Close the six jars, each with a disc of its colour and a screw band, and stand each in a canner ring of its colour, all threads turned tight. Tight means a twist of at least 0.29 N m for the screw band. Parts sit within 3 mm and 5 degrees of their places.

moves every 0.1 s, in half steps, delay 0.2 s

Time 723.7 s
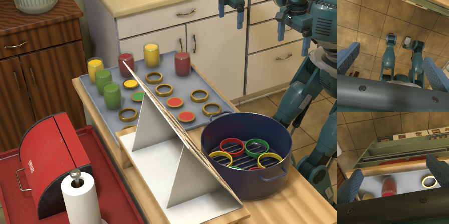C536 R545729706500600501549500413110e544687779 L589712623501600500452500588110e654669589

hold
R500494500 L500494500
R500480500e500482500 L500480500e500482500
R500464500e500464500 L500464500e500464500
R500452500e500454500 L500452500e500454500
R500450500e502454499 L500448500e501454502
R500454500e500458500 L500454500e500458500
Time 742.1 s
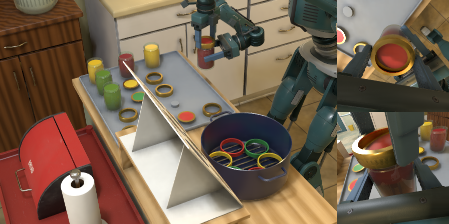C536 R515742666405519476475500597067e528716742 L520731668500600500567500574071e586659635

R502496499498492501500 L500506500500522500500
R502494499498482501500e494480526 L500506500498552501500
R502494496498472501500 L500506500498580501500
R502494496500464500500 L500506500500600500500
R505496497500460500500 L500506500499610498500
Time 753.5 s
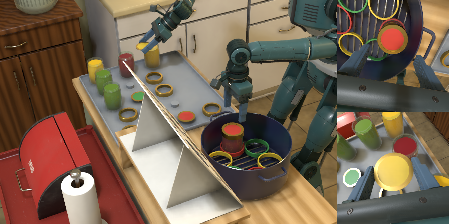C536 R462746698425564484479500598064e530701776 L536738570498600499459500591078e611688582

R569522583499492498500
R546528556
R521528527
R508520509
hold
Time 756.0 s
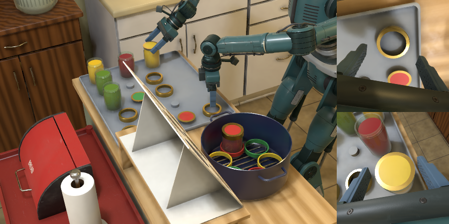C536 R463758713425563480473500596081e536706790 L523767630501600500523500403087e589693601

R492530498486500543500 L500498500501400502500
R493536497485500549500 L501500497501406502500
R493536497485500549500 L500500500500412500500e499484506
R497526495487500541473 L500500500500432500500
R501514497493498525500 L498498501500460500500
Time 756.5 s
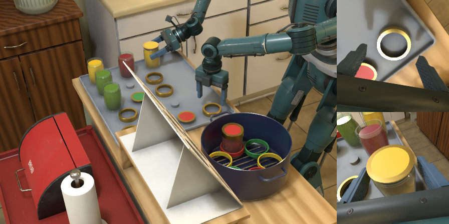C536 R461766713408531475474500596081e539719790 L523767630500600500590500457087e589691601

R501504497498498511500 L500500500500482500500
L500500500500494500500
L500500500
R500502500500500500500
hold
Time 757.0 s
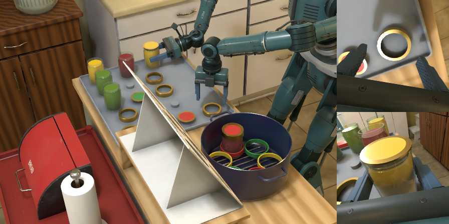C536 R461768713406519473473500596067e539723789 L522767630500600500597500475087e589690602

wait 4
L499502498
hold
L500502500
hold
hold
R500488500 L500510500
R500470500e497480507 L503524501
R498438501 L504542502
R500414500 L505552504
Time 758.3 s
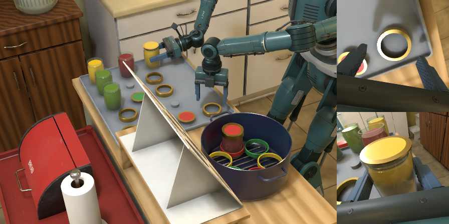C536 R462767713406520473473500596067e539722790 L522769630500600500597500475087e589691602

R507402495 L504548502
R515406487 L501532502498500501471
R534428472 L500514500
R553452454
R569480441500502500500e479500466 L502500499
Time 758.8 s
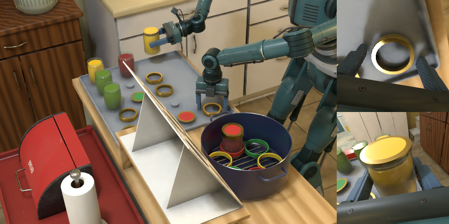C536 R463746711406519473473500596067e539713793 L523779630500600500597500476078e587696603

R574492435
R576500434
R577500432501500502500 L500498500
R577498432 L500482500
R577498435 L500458500500496500500
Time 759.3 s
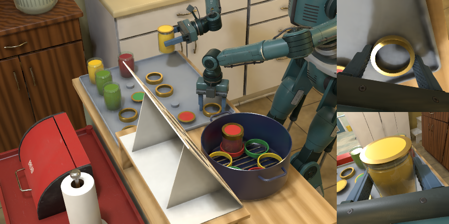C536 R482742695405519475474500597067e534717781 L523779630500600499597500476071e588696603

R577498435 L500418500500480500500
R577498432 L501384502501462502500
R576498434 L501366502503442501500
R575498436e499518403 L500360500502426499500
R568500444 L500358500500418500500
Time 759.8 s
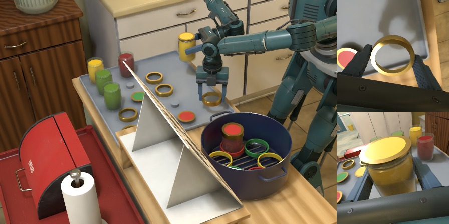C536 R502742678405519475474500597067e530724760 L523760630499600500600501494071e591684601

R555498453 L502362506500420500500
R532498473501502502500 L500388522502434499500
R515498487 L499414544502448499500
R505500497500500500500 L498454582500472500500
L498482613498490501500
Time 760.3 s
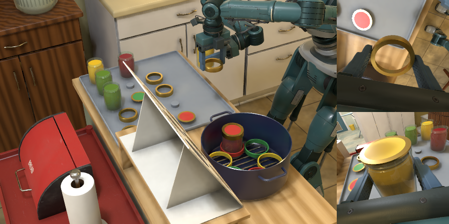C536 R515741666405519476475500597067e531727745 L523727633500600500582500557071e593668606

R500498500 L498498625500498500500
L498500618
L499500583
L500502546
L500502517
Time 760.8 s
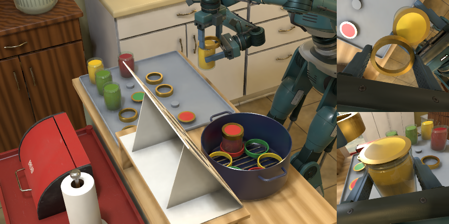C536 R515742666405519475475500597067e531727745 L523723661500600499577500564071e586665621

L501500504
hold
hold
L495500506
L489500512
L487504516
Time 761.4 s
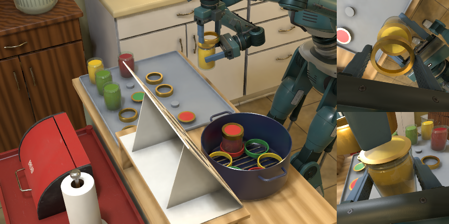C536 R515742666405519475475500597067e531727745 L523723664500600500577500564071e585666623

L489506515
L492514510
L497524502
L500530500
L500530500
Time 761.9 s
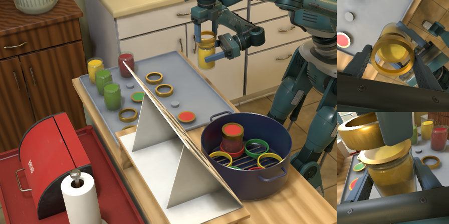C536 R515742666405519475475500597067e531727745 L520725668500600500577500564071e583668627

L500522500
L503514501500502500500
R500498500498496501500 L503508501499508503500
R502498499498492501500 L500504500498522501500
R501496497500482500500 L500504500500550500500
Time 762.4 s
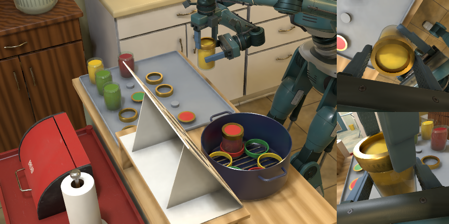C536 R515742666405519475475500597067e531727745 L520731668500600500577500563071e583670626

R501498497500470500500 L500504500499578498500
R502498496500460500500 L503504501499602498500
R502496496500458500500 L503502501499612498500
R502496496498458501500 L503502501499614498500
R502498496498456501500 L502504499499614498500
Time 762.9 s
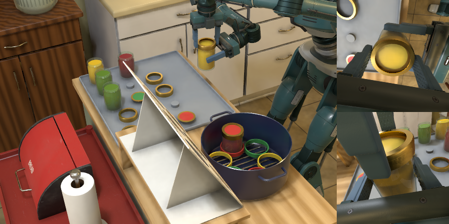C536 R516742665414520453452500588066e530722759 L520731668500600500600500505071e582673624

R503498498498456501500 L504504499498616497500
R503496498498458501500 L503502498496616498500
R502496496498456501500 L503502498496616498500
R502496496500456500500 L503502498498616497500
R502496499500456500500 L502502499498616497500
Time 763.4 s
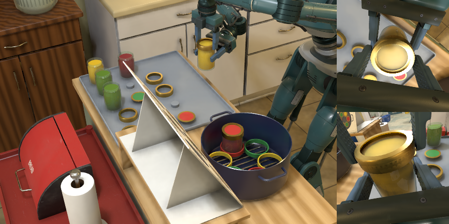C536 R517742663439519423422500562066e532715778 L521731668499600500555501417071e581677622

R502496499500458500500 L502502499498616497500
R502496499500458500500 L502504499496616498500
R502494496498456501500 L503502498496616498500
R503494498500456500500 L502504499496616498500
R502496499500458500500 L503504501498614497500
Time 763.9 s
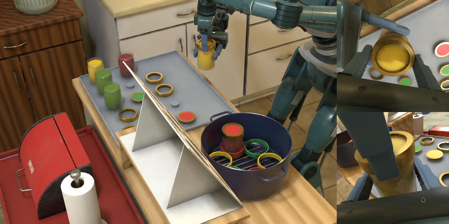C536 R518742663474519405404500526067e536713788 L520732668499600500455500411071e580680621

R502496499500458500500 L503504501498616497500
R502496499499458498500 L503504501498616497500
R500494500499458498500 L501504502499618498500
R500494500499458498500 L501504502499618498500
R499492498501458497500 L501502502499616498500
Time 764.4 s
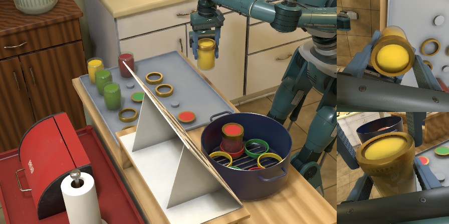C536 R520742663513520403401499486066e536719785 L520732667499600499400499494071e580683621

R499492498499458496500 L504502502499616498500
R500492500499458496500 L504504502501616497500
R498492501499458496500 L503504505501616497500
R497492499501458497500 L503504505499616498500
R497492499501460497500 L505504504498614497500
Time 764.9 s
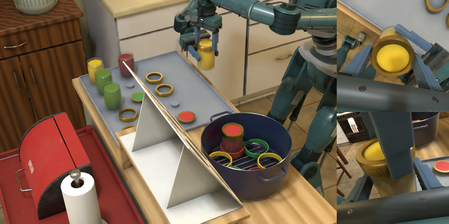C536 R522742664550520416414499448067e531720772 L520732667499600500445500583071e579685621

R496492498501464497500 L505504504499606496500
R496492498501468497500 L506504505499592496500
R496492498501476497500 L506504505501572497500
R496492498501484497500 L506504505501552497500
R497494499501488497500 L507504507501532497500
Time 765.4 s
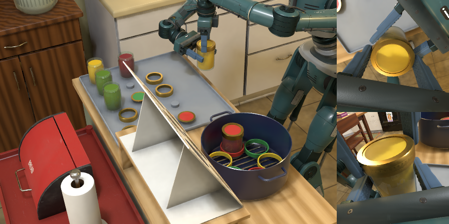C536 R522742664576520438437499422066e528720754 L520732667499600499532501595071e579686621

L506504508501518497500
hold
R501492494
hold
hold
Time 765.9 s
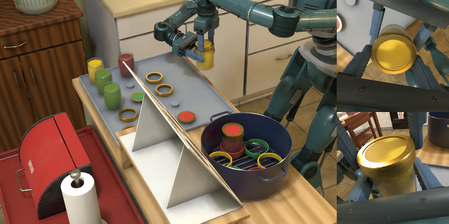C536 R522742665580520443442500419066e528719750 L520732667499600499550502587071e579687621

L503502508
B504497500
B510490500
B518483500
B524477500
B530471500
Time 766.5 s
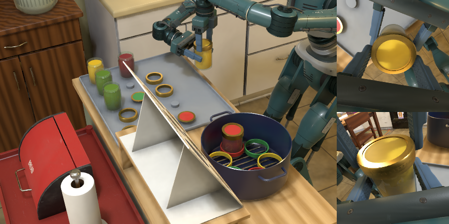C536 R518742666580520443442500419066e523719752 L515732668499600499550502587071e574687623

B534468500
B537465500
B537465500
B536466500
B534468499
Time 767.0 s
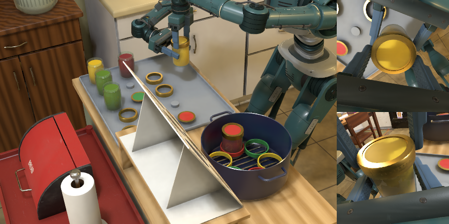C536 R494742674580520443442500419066e501719760 L492732676500600499550501587071e551687631

B530472499
B524477500
B518483500
B510491500
hold
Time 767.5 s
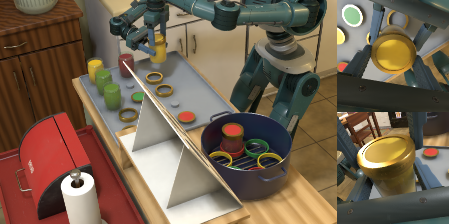C536 R475742681580520443442500419066e482719767 L473732683500600498550502587071e532687638

hold
hold
hold
hold
R498494494499500498522 L503502508504498499500
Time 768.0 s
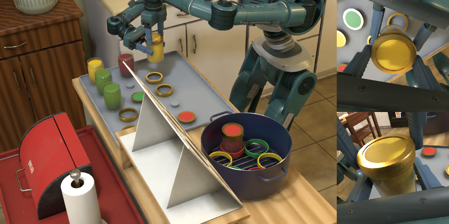C536 R474742681580520443442500419066e481719767 L472732683499600498550502587071e531686638

R501494494 L506500508506496498500
hold
L501496502502496499500
L508490494500494500500
L518482488500486500500
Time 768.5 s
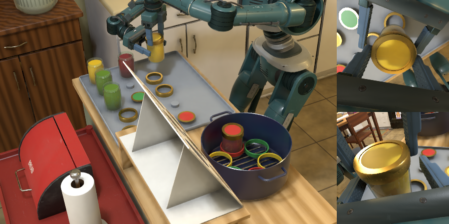C536 R474741681580519443442499419088e481719766 L473733684501600501548499588071e531687637

L535472476500476500500
L548464467500466500500
R502502496500502500500 L549460462500460500500
R503502491500506500500 L546466454502458499500
R511508473500520500500 L547480438502458499500
